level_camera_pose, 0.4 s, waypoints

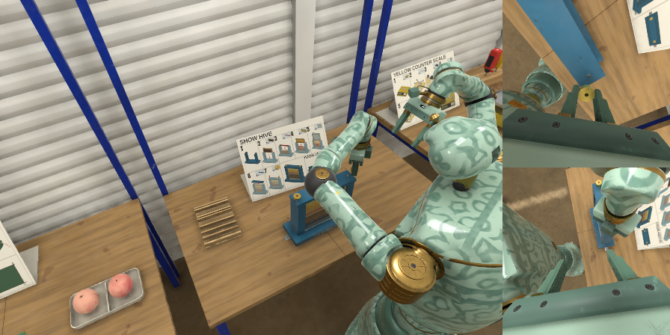R 443 694 806, -47 85 -23, -43 0 90, 74. L 312 869 840, 1 100 -2, 35 1 94, 27. Base. Camera 1139, -7 70 71, 100 9 0
R611673451453585477457500590074 L578717460501600498535501594027 B500500500

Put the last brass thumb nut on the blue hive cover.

R611674452453585478458501591074 L578718460501600499535501594000 B500500499
